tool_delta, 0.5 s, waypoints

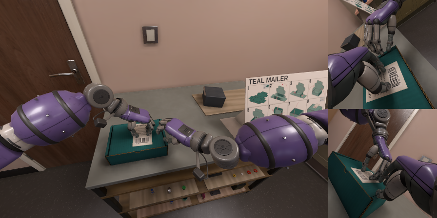R -3 379 294, -46 78 42, -59 -62 51, 20, tips 15 31 124, 21 65 125, 4 66 125, -12 66 121. L -87 390 312, -1 100 1, -96 -1 -27, 29, tips 17 -25 124, 22 -69 125, 4 -70 125, -13 -71 122. Base. Head -14 40. Camera 1312, 0 64 77, 100 0 0

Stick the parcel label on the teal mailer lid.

R499495505501500501526t499474502i500500501m500500500r500500500 L458498506499500499518t496509500i499491501m500493501r500497500 B500500500
